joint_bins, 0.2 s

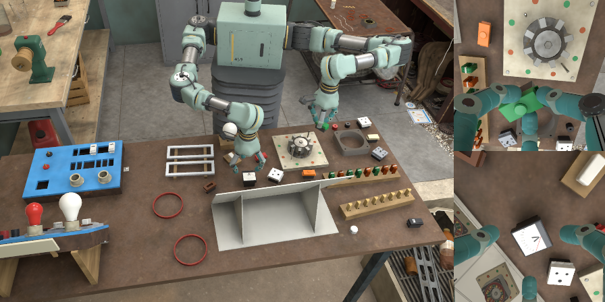R joints 87 4 -85 69 -132 115 72, 555 26 906, 0 -1 -100, -70 71 0, 72, tips 0 -44 147, 38 22 146, -38 22 147. L joints 113 61 -101 124 -112 112 -103, 391 290 999, 0 0 -100, -63 -77 0, 21, tips 0 17 145, 16 -9 146, -18 -10 146. Torso joints 322. Base. Camera 1418 45 1903, -68 -7 -73, -11 99 1

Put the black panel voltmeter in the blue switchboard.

122 125 127 122 126 121 128 130 128 128 128 128 128 128 128 128 128 128 127 128 128 128 128 129 12 128 128 128 128 128 128 128 128 128 128 128 128 128
